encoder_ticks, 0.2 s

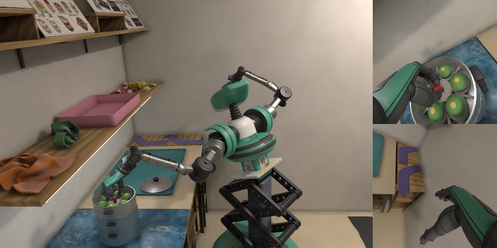R joints 46 110 19 117 111 -87 32, 418 -325 344, 1 0 -100, 100 0 1, 96, tips 15 -12 123, 21 106 124, 4 106 125, -13 107 122, -28 104 102. L joints 123 118 -67 66 73 -81 -9, 191 835 191, 2 3 -100, -64 -77 -3, 13, tips 15 -32 124, 23 -61 125, 6 -59 125, -10 -43 56, -22 -42 51. Torso joints 105. Base. Camera -886 1450 885, 67 -68 -31, -73 -68 -8
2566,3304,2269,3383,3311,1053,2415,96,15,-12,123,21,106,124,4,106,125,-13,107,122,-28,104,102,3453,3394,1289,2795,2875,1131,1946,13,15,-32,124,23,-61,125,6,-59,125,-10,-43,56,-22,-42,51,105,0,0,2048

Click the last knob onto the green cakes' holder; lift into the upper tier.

2566,3304,2269,3383,3311,1053,2415,96,15,-12,123,21,106,124,4,106,125,-13,107,122,-28,104,102,3455,3397,1283,2797,2876,1135,1947,0,15,-37,123,23,-59,124,6,-57,124,-10,-43,55,-21,-41,51,105,0,0,2048
